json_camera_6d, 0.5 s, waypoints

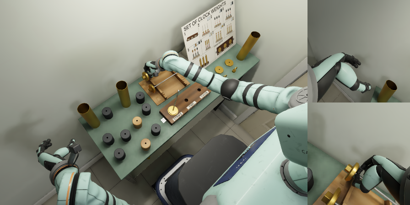R -32 -147 965, -23 58 78, -61 -71 35, 0, tips 15 31 90, 16 43 91, 6 38 53. L -285 122 543, -9 -39 92, 100 -7 6, 58, tips 13 -4 104, 20 -74 106, 6 -74 105. Base. Camera 866, 2 -46 -89
{"right": {"position": [-0.032, -0.147, 0.965], "rotation": [-0.758, 0.395, -0.519, -0.611, -0.708, 0.353], "gripper": 0.000, "thumb": [0.015, 0.031, 0.090], "index": [0.016, 0.043, 0.091], "middle": [0.006, 0.038, 0.053]}, "left": {"position": [-0.285, 0.122, 0.543], "rotation": [-0.040, -0.920, -0.390, 0.995, -0.071, 0.064], "gripper": 0.058, "thumb": [0.013, -0.004, 0.104], "index": [0.020, -0.074, 0.106], "middle": [0.006, -0.074, 0.105]}, "base": [0.000, 0.000, 0.000]}

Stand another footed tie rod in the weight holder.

{"right": {"position": [0.007, -0.159, 0.927], "rotation": [-0.587, 0.726, -0.358, -0.810, -0.521, 0.271], "gripper": 0.000, "thumb": [0.017, 0.045, 0.082], "index": [0.019, 0.031, 0.082], "middle": [0.006, 0.038, 0.053]}, "left": {"position": [-0.285, 0.123, 0.542], "rotation": [-0.040, -0.920, -0.390, 0.995, -0.070, 0.064], "gripper": 0.058, "thumb": [0.013, -0.004, 0.104], "index": [0.020, -0.075, 0.106], "middle": [0.006, -0.075, 0.105]}, "base": [0.000, 0.000, 0.000]}
